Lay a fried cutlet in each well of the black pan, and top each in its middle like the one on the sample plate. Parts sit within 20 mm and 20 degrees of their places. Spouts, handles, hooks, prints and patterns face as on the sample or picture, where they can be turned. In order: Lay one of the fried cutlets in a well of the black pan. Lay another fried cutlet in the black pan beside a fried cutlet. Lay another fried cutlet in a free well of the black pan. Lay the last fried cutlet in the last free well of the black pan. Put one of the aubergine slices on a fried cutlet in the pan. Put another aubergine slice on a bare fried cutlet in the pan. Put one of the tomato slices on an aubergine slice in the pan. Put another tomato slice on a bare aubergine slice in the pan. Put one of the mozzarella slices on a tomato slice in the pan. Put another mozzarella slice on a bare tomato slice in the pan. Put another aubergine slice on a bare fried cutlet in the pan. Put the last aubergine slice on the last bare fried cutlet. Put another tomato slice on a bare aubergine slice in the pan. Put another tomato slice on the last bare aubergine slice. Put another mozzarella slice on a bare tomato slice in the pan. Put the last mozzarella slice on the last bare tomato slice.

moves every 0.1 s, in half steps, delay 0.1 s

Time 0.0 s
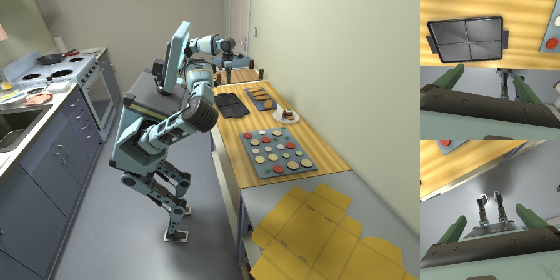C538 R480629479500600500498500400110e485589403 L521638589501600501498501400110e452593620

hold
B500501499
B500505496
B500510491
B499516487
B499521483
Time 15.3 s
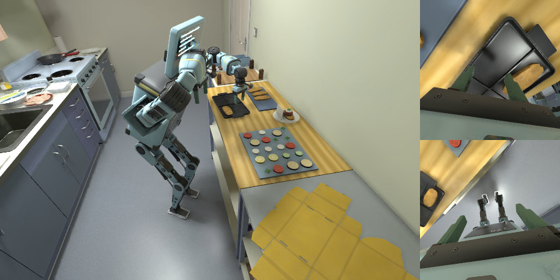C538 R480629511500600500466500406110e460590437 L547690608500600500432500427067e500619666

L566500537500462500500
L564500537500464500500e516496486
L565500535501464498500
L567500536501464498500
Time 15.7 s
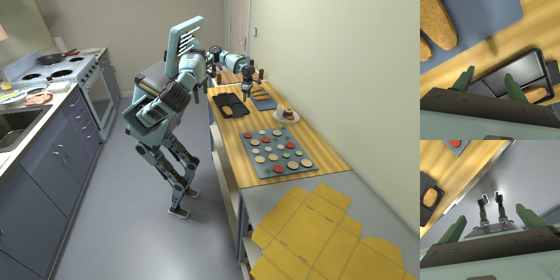C538 R480630511500600500466500406110e460590437 L561690616500600500455500410067e504618662

L567500536500462500500
L564500537500462500500
L564500537501464498500
L567502536501464498500
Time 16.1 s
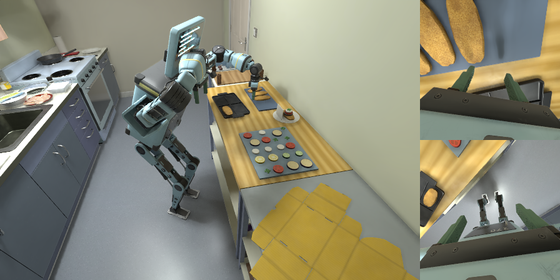C538 R480629511500600500466500406110e460590437 L574690623499600500479500402067e508616657

L565506535500464500500
L561512535500464500500
L549516528501472498500
L530520516501482498500
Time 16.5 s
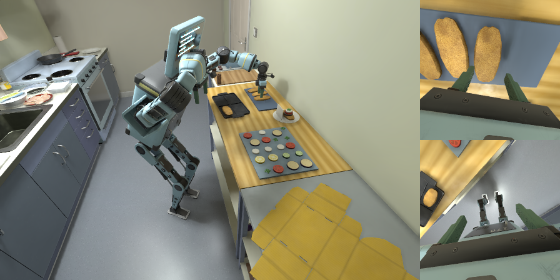C538 R480629511500600500466500406110e460590437 L590692632499600500510500400067e518618647

L514516508
L504508505501498498500
hold
hold
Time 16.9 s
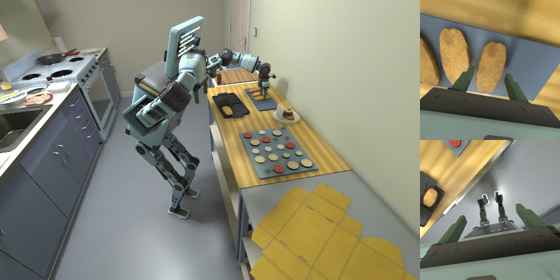C538 R480629511500600500466500406110e460590437 L592694633500600501515501401067e519619646

hold
L498502499
L496506500499500502500
L496508500
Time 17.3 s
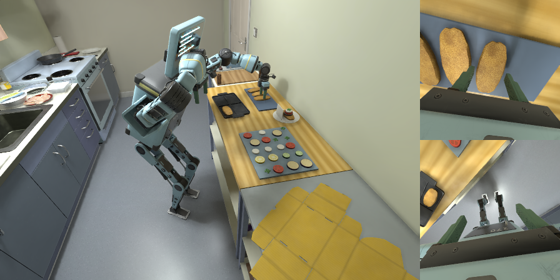C538 R480629511500600500466500406110e460590437 L592695633500600500515500401067e519619646

L497510501
L500512500
L500512500
L500510500
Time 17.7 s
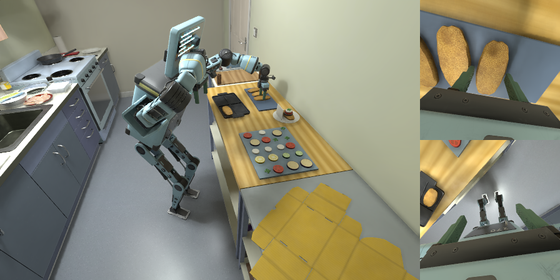C538 R480629511500600500466500406110e460590437 L592697633500600500515500401067e519620646

L500510500
L500500500
hold
hold
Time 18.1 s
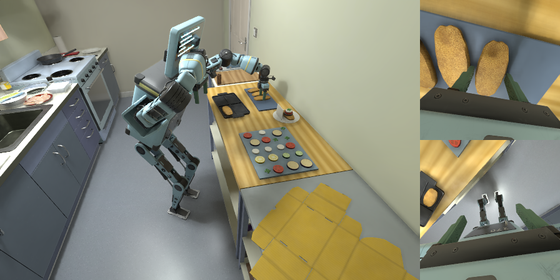C538 R480629511500600500466500406110e460590437 L592698633500600500515501401067e519620646

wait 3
L503500499
L508500498
L507506499
L502512501
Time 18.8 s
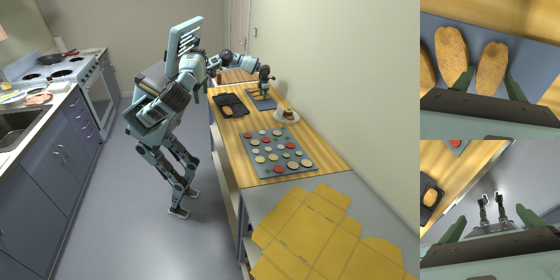C538 R480629511500600500466500406110e460590437 L593698633500600500515500401067e520621645

hold
L500502500
hold
hold
L500500500498500499497
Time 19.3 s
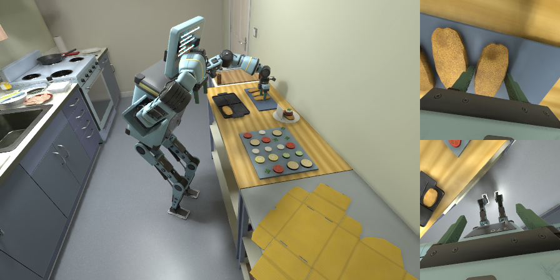C538 R480629511500600500466500406110e460590437 L593699633500600500515500401067e520621645

L500500500498500499496
hold
L501500498501500498497
hold
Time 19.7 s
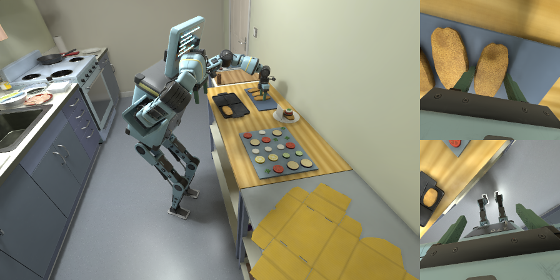C538 R480629511500600500466500406110e460590437 L593699633500600500515500401062e520621645

L500500500
hold
hold
L498480499500502500500
L495462497500506500500
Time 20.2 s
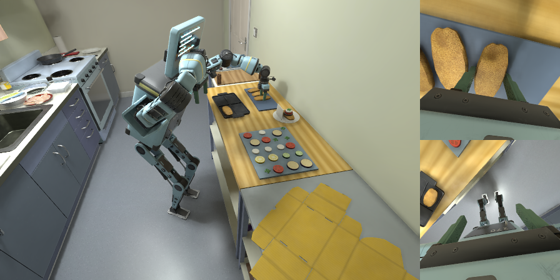C538 R480629511500600500466500406110e460590437 L593699633501600500515500401061e520621645

L482460488500518500500
L467472478502530501500
L459482471500536500500
L457490470500536500500
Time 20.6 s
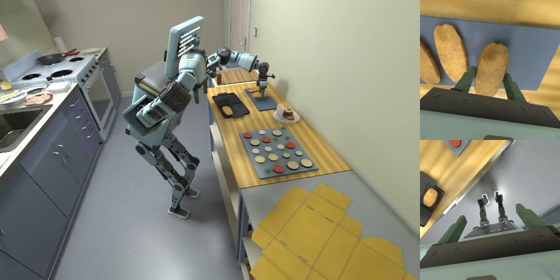C538 R480629511500600500466500406110e460590437 L587691629501600500495500400061e515617650

L455494469500536500500
L455496469499536502500
L455498469499536502500
L455498469500536500500
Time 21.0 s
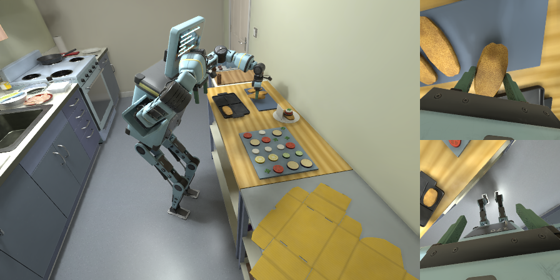C538 R480629511500600500466500406110e460590437 L577690622500600500468500405061e510616656

L454500471500536500500
L455500469500536500500
L455500469500536500500
L455498469500536500500
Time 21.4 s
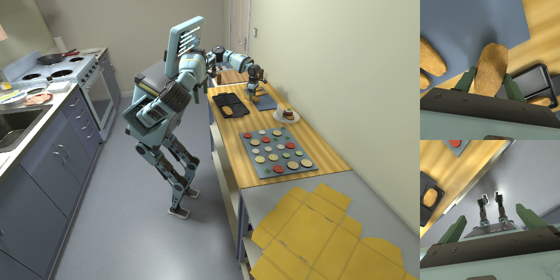C538 R480629511500600500466500406110e460590437 L567690615501600500443501418061e506616659

L457500470501536503500
L457500470501536503500
L455500469500536500500
L455502469498536499500
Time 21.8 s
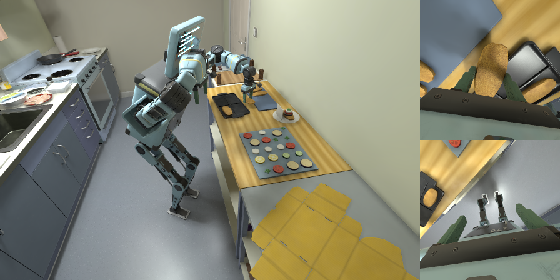C538 R480629511500600500466500406110e460590437 L557691608500600500423500437061e504617661

L455504469500536500500
L457508470500536500500
L459512471499536502500
L461518475499534502500
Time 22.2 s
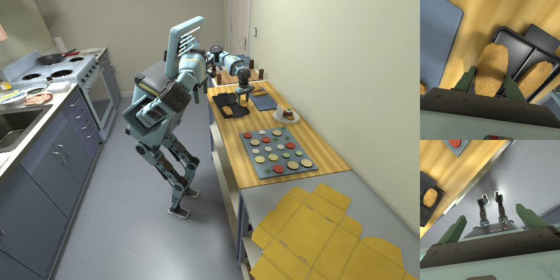C538 R480629511500600500466500406110e460590437 L548692602500600500408500460061e504617662

L474522481500526500500
L485522490500516500500
L495514497
hold
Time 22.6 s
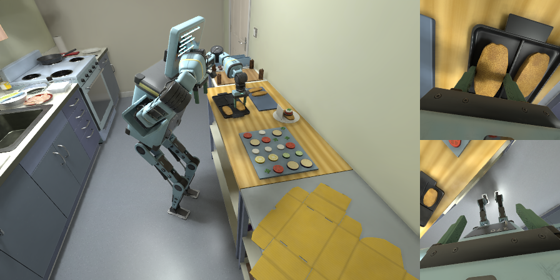C538 R480629511500600500466500406110e460590437 L544697599500600500404500473061e505617661

L500500500
hold
hold
L502504501
L502508501
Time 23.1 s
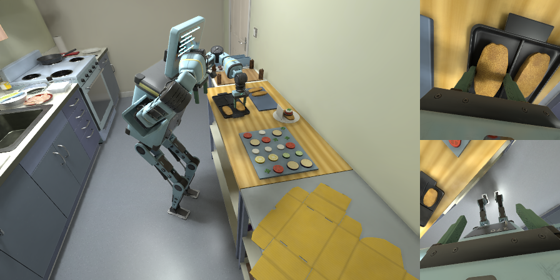C538 R480629511500600500466500406110e460590437 L544697599500600500404500473061e505618661

L502514501
L500518500
L500516500
L500508500
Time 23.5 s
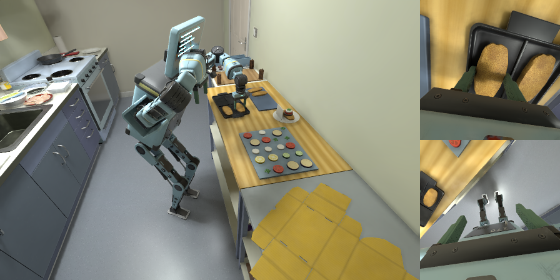C538 R480629511500600500466500406110e460590437 L544701599500600500404500473061e506618660

L500502500
L500500500
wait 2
L500500500500500500506
hold
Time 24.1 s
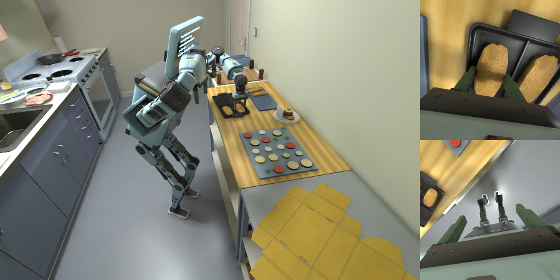C538 R480629511500600500466500406110e460590437 L544701599500600500404500473067e506618660

hold
L500498500
hold
L500498500
L500488500500498500500
